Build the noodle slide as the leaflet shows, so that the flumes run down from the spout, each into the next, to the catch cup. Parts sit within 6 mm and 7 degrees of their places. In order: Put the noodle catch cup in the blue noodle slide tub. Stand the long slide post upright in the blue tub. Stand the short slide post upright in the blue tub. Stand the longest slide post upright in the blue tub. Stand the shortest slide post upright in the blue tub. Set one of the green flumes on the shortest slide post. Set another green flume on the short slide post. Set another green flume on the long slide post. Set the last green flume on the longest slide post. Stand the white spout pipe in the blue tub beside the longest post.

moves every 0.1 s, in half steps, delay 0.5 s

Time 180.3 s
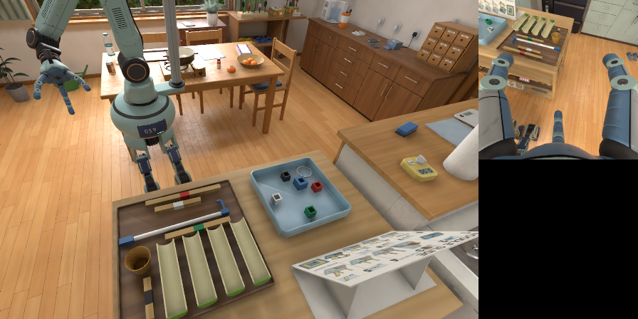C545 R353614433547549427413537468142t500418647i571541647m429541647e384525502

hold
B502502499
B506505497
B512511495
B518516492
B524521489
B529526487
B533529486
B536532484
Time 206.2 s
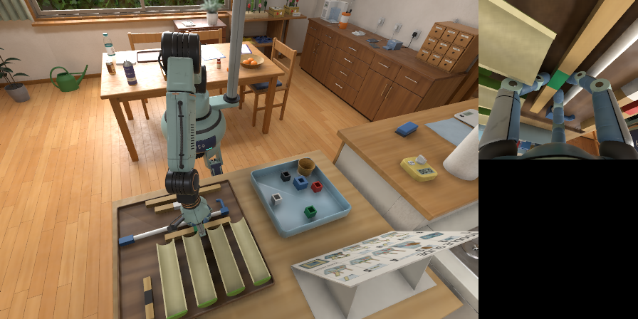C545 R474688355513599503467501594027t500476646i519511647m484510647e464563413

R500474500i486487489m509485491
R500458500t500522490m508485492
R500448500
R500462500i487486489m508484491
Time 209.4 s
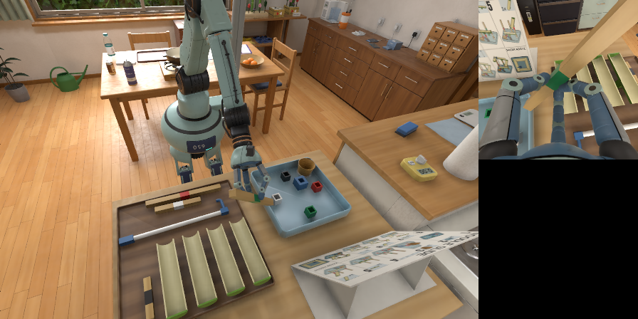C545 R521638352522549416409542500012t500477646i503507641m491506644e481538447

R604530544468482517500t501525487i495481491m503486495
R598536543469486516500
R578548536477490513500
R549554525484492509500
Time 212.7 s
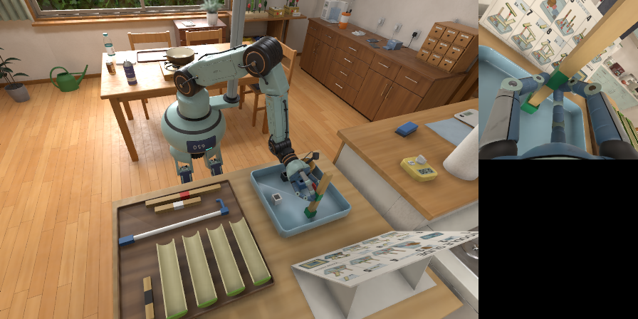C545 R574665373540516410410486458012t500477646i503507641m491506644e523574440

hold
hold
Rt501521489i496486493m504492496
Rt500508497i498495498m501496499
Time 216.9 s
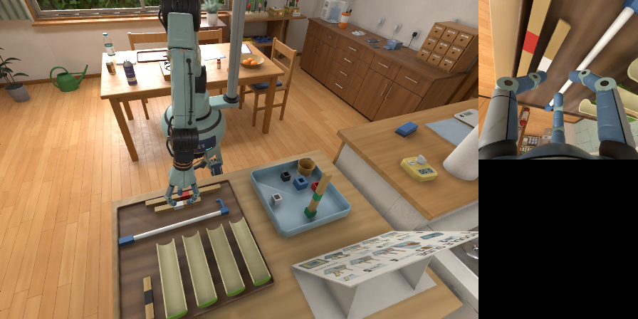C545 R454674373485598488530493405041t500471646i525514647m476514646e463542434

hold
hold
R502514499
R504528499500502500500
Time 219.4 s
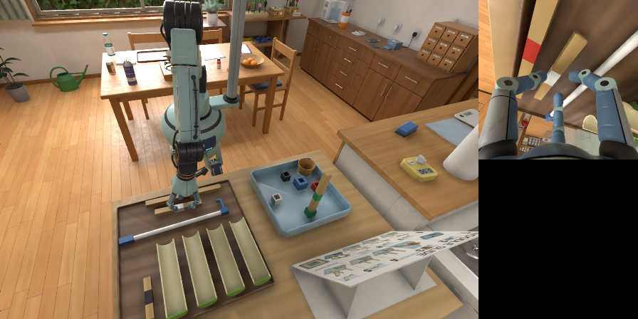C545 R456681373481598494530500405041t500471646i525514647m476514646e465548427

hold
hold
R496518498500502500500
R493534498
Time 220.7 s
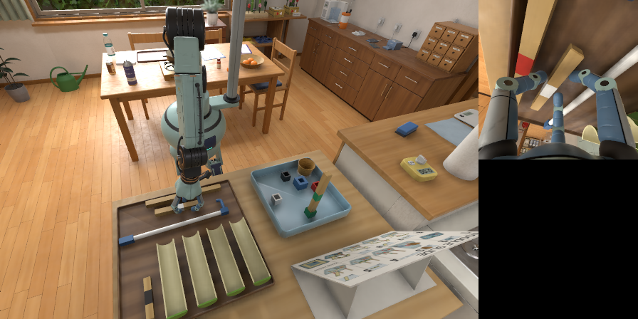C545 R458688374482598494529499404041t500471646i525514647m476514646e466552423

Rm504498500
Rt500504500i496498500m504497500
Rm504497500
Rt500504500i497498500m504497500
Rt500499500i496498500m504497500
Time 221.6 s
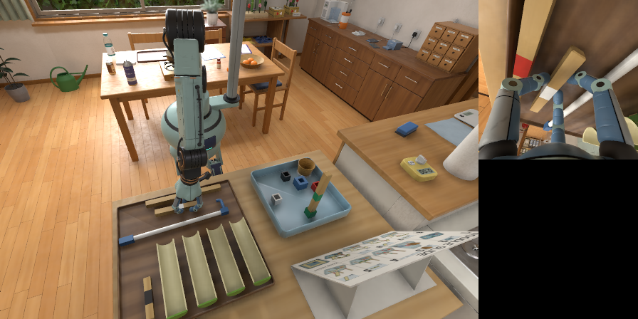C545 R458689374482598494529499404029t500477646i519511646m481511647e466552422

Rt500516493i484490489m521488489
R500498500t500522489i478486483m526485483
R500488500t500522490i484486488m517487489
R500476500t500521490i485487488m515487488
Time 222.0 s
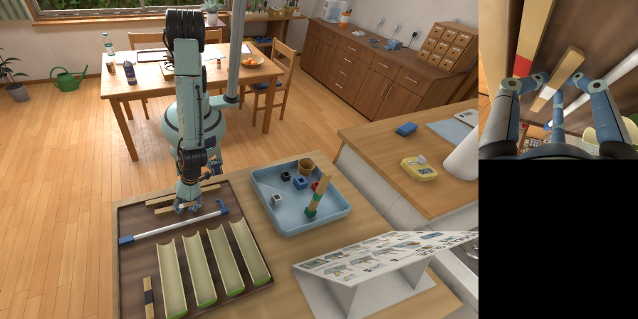C545 R458689374482598494529499404027t500475646i515509647m482511647e466552422

R500458500m514487489
R498448501
R500462500
hold
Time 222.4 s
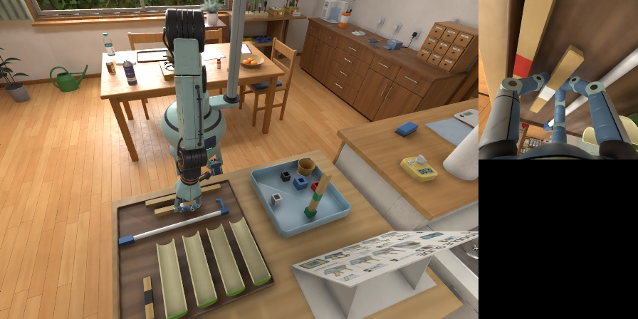C545 R458688374482598494529499404012t500477646i506508642m495508642e466552423

hold
hold
R507490510506504498500
R516480521511506494500
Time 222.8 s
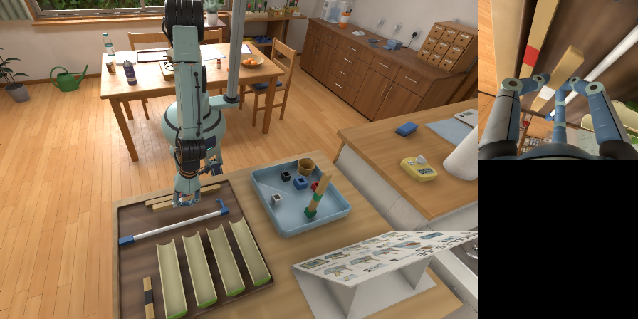C545 R458679374482598494529499404012t500477646i506508642m495508642e466547428

R532470526513506487500
R553462527517508479500
R573456523519506473500
R585456516521502469500
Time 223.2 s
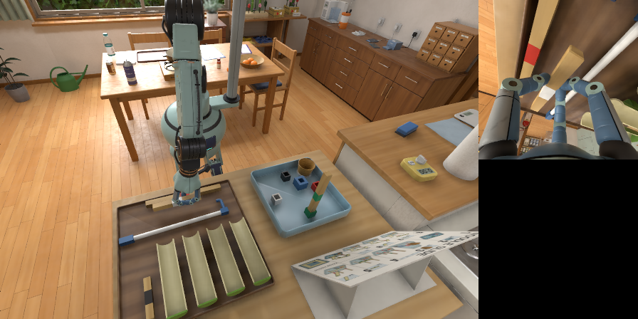C545 R459678375483598496528501404012t500477646i506508642m495508642e466546429

R593460510519500465500
R594464504516498465500
R592464502515496463500
R590468502512494463500
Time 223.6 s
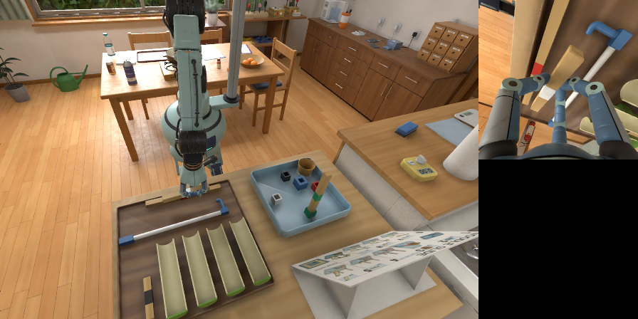C545 R470670381497600508524508403012t500477646i506508642m495508642e466543434

R588470503512494463500
R585472503512494463500
R582474502511494462500
R580476502511494462500
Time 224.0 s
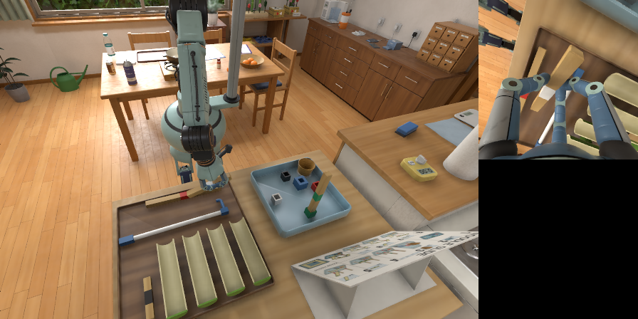C545 R488663383518597519527513405012t500477646i506508642m495508642e467543434

R575480503512494463500
R570482502512494463500
R565484503511496462500
R560488502511498462500
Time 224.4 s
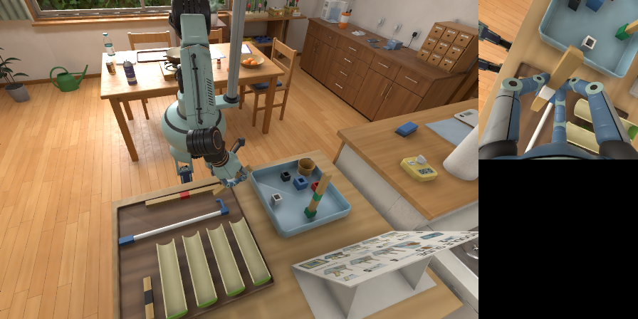C545 R510655383544585529536513408012t500477646i506508642m495508642e470546430

R557494502512500463500
R553498500512500463500
R546504498510502464500
R541510494510506464500
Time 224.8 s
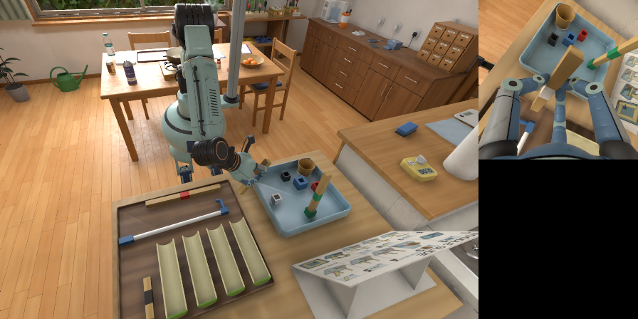C545 R526650384564567538543509410012t500477646i506508642m495508642e472551425

R535518493512508463500
R531524491510508467500
R517522492505506481500
R504518499502502493500
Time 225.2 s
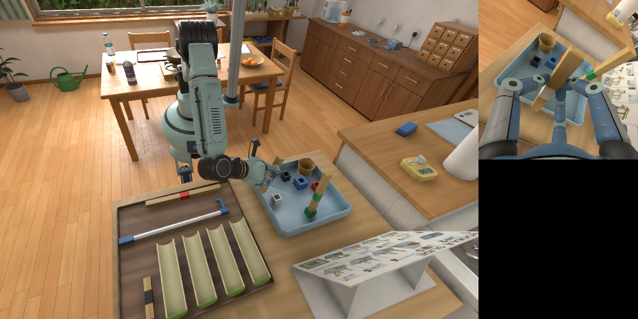C545 R538649384579544543546504411012t500477646i506508642m495508642e475560418

R498512501
hold
hold
hold
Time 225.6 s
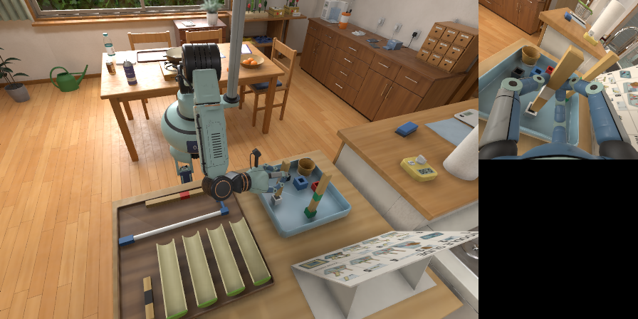C545 R545652383588524541542501409012t500477646i506508642m495508642e477569412

R500502500
R498506501
R497510502502502499500
R494510502
R496510501
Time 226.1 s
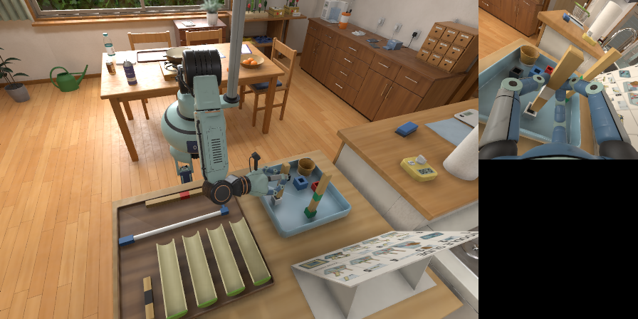C545 R545654383589522541542501409012t500477646i506508642m495508642e477572410

R498512501
R501512502
R500510500
R500510500
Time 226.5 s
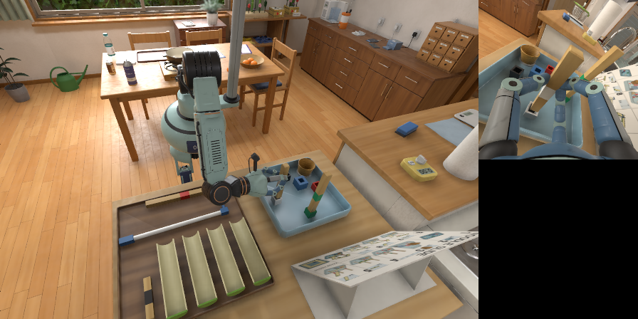C545 R544656383589521540541501409012t500477646i506508642m495508642e477573409

R500512500
R500512500
R500510500
R500510500
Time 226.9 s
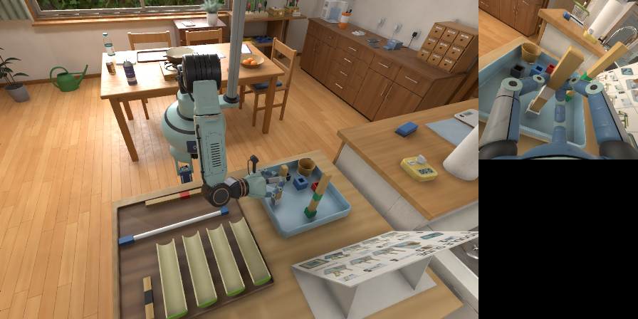C545 R544658383589521540541501409012t500477646i506508642m495508642e477575408

R500512500
R500512500
R500512500
R500510500
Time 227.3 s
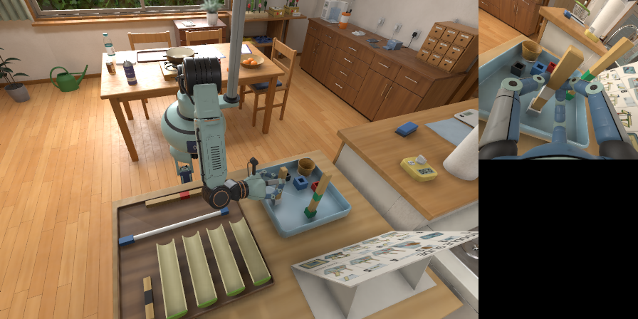C545 R544661383589521540541501409012t500477646i506508642m495508642e477577407

R500510500
R500510500
R500512500
R500512500
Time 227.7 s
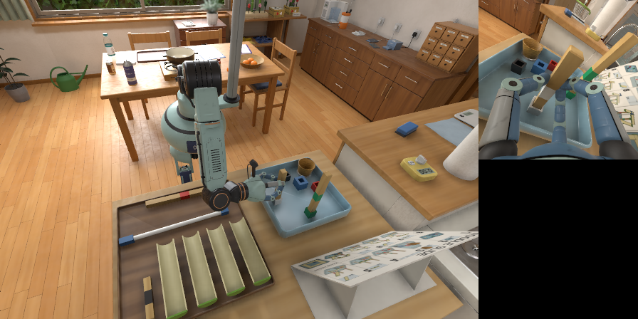C545 R544663383589521540541501409012t500477646i506508642m495508642e478578407

R500498500
R500496500
hold
hold
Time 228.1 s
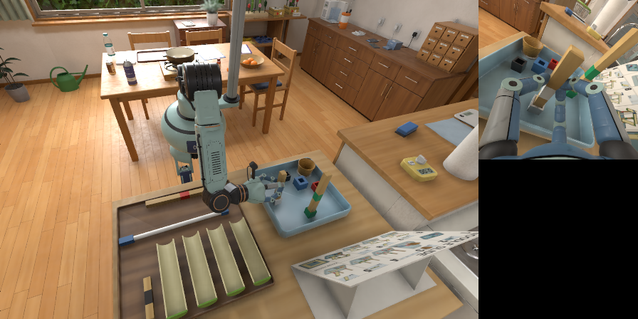C545 R544665383589521540541501409012t500477646i506508642m495508642e478580406

hold
hold
Rt500516494i489490492m510490492
Rt500505498i496496498m504496498
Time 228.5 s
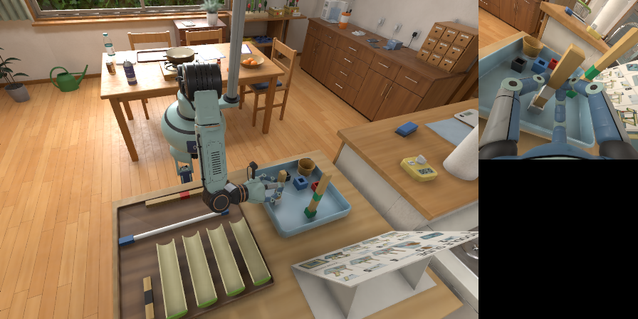C545 R544665383589522540541501409012t500477646i506508642m495508642e478580406

Rt500499500i501501500m499501500
Rt500497499i503502500m497502500
Rt500496500i504502500m496502500
Rt500494500i511504502m488505502
Ri513504503m486504503
Rt500500501i511504503m487503503
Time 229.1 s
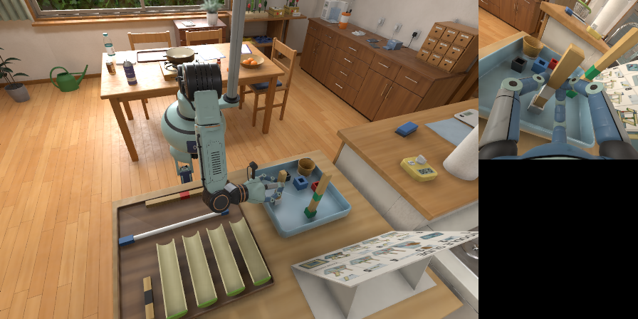C545 R544665383589522540541501409014t500476646i507508643m495508643e478580406

R497500500i507502502m492502502
R489498496i504501501
R477494490501500502500i503501501m497501501
R459486483499500506500
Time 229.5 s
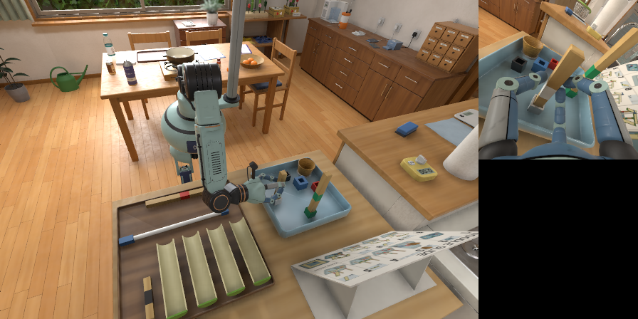C545 R544665383589522540541501409031t500470646i516512644m485512644e478580406

R444476482497498512500
R433468488495496529500i501500500
R428468495493496543500
R427474500492496549500
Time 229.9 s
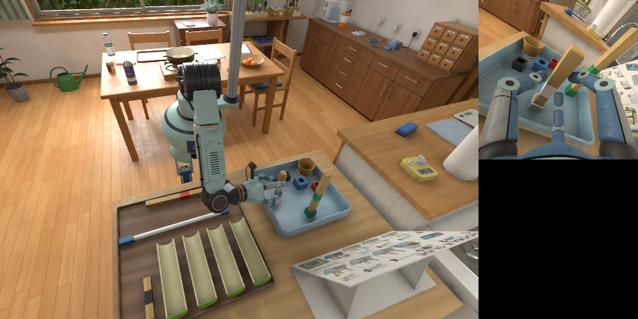C545 R542665382589522540541501409039t500472647i523514646m477514646e477580406

R427484503493498550500
R425490507492498552500
R421498512492500552500
R418504515492502552500
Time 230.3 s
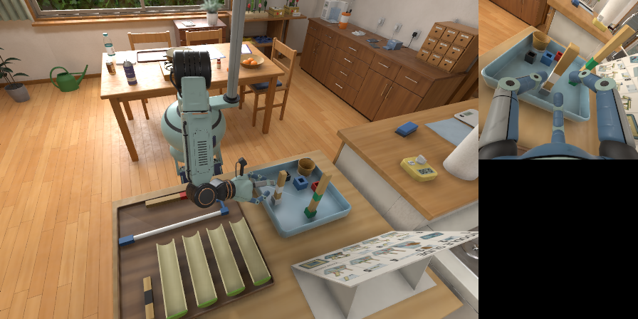C545 R529660380584536541542506409040t500472647i524514647m476514647e471572408

R416508519492504552500
R413510521490504553500
R411514525490502553500
R412518530489500551500
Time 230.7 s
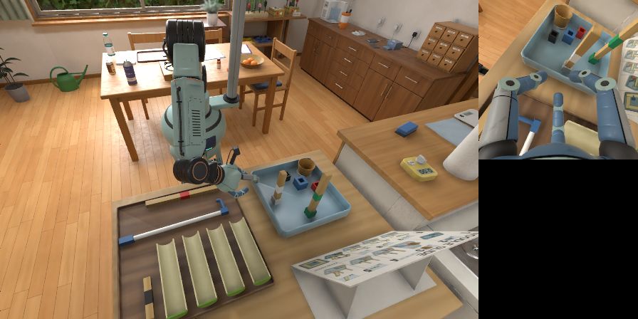C545 R510657381561570537537517409041t500472647i525514647m476514647e466554421

R410520531486500551500
R412524530483498551500
R413528528482496549500
R417536520477490545500
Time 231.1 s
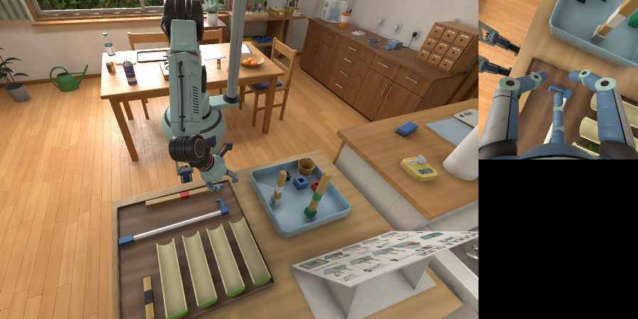C545 R490660385532590530526522406041t500472647i525514647m476514647e465545430

R427544510473484541500
R447552490470480533500
R468552471470480520500
R488538474479484509500
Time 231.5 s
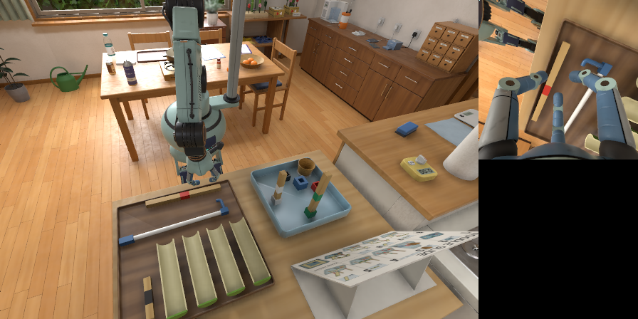C545 R469666392497598519519520404041t500472647i525514647m476514647e465540437

R498522484490492503500
R500510493496496501500
R500502497
hold
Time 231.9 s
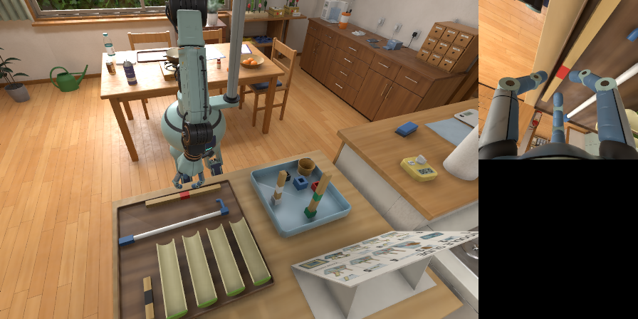C545 R456676389473596497528505404041t500472647i525514647m476514647e467541436

hold
hold
R500514500498500501500
R500528500496500501500
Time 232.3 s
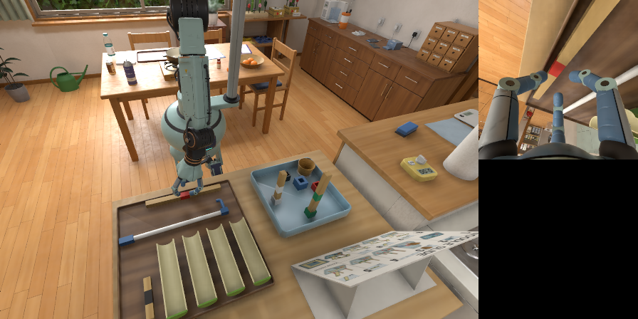C545 R456679387472596491532500405041t500472647i525514647m476514647e468543434

R500530500
R499524498
R499518498
R500514497
R504508492
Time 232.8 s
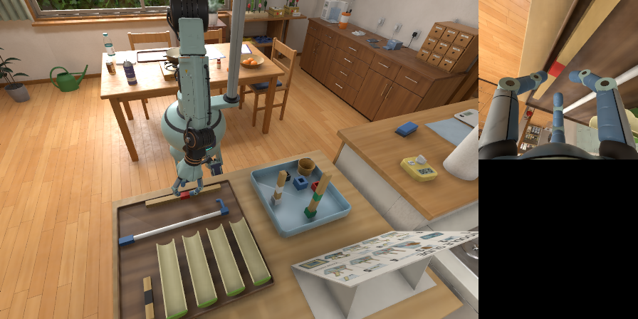C545 R456681387472595490532500405041t500472647i525514647m476514647e468544432

R506504485
R507500480
R509498478
R505498486
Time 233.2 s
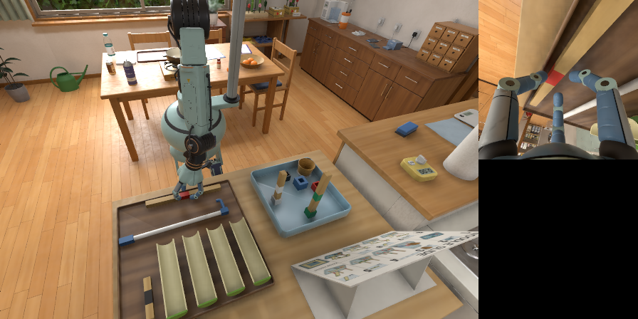C545 R456685387472595489532499405041t500472647i525514647m476514647e469547429

R500496497
R498488504
R499480506
R509480506
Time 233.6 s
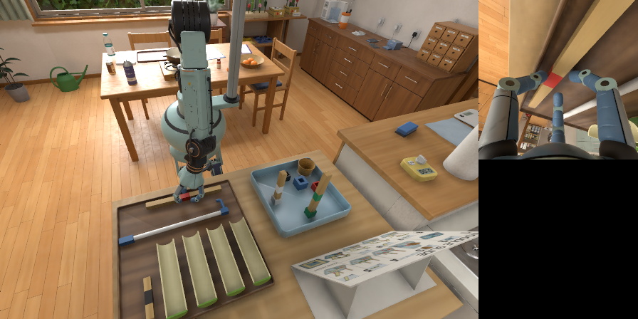C545 R457687384472595489532499405041t500472647i525514647m476514647e470548427

R519484508
R524484509
R524484509
R519488508
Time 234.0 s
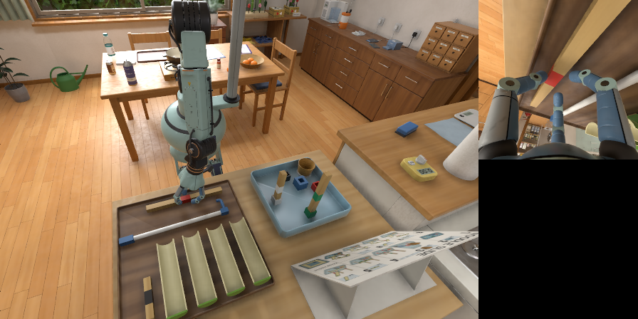C545 R457685382472595489532499405041t500472647i525514647m476514647e470548428

R512492506
R507496502
R503498500
hold
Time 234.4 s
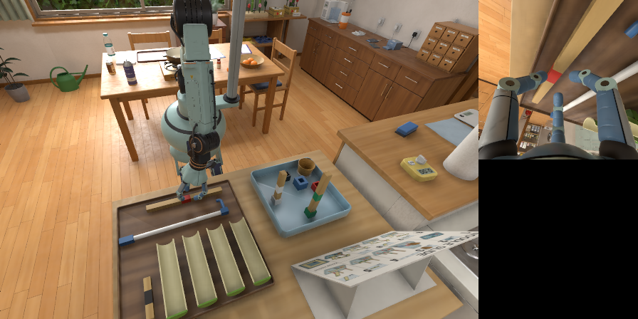C545 R462681384472595489532498405041t500472647i525514647m476514647e471544432

hold
hold
R497518500500498500500
R494534499502496499500
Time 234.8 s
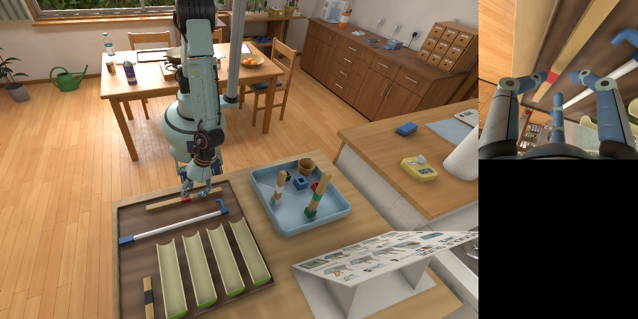C545 R464679385472595489532499405041t500472647i525514647m476514647e472544434

R493536498
R493530498
R496524498
R497516500
R498510501
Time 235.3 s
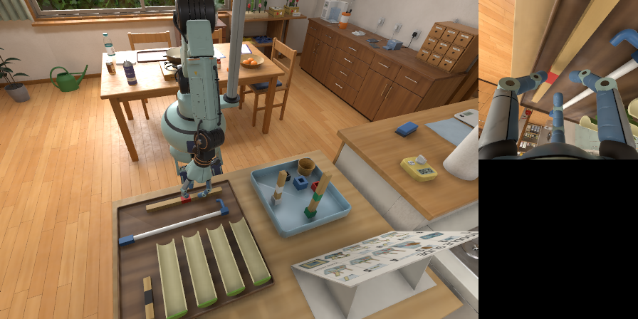C545 R464682385472595489533499406041t500472647i525514647m476514647e472546431

hold
hold
Rt500506500i498498501m504497500
hold
